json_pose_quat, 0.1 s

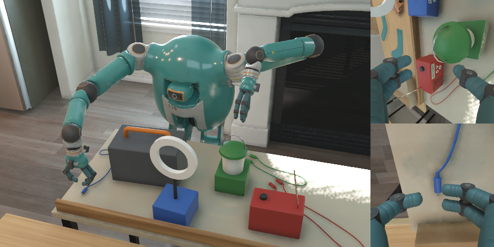R 658 -258 865, 3 1 -100, 1 100 1, 25, tips 0 -21 130, 12 20 131, -12 20 130. L 414 325 1121, 63 -5 -77, -77 7 -64, 60, tips 0 40 145, 12 -38 147, -12 -38 147. Base. Camera 1775 566 2019, -79 -27 -56, -30 95 -3
{"right": {"position": [0.658, -0.258, 0.865], "rotation": [0.015, 0.005, 1.000, 0.004], "gripper": 0.025, "thumb": [0.000, -0.021, 0.130], "index": [0.012, 0.020, 0.131], "middle": [-0.012, 0.020, 0.130]}, "left": {"position": [0.414, 0.325, 1.121], "rotation": [0.230, -0.635, 0.695, -0.248], "gripper": 0.060, "thumb": [0.000, 0.040, 0.145], "index": [0.012, -0.038, 0.147], "middle": [-0.012, -0.038, 0.147]}, "base": [0.000, 0.000, 0.000]}

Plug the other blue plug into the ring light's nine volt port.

{"right": {"position": [0.653, -0.249, 0.837], "rotation": [0.015, 0.009, 1.000, 0.004], "gripper": 0.024, "thumb": [0.000, -0.022, 0.130]}, "left": {"position": [0.414, 0.325, 1.122], "gripper": 0.061, "index": [0.012, -0.037, 0.147]}}
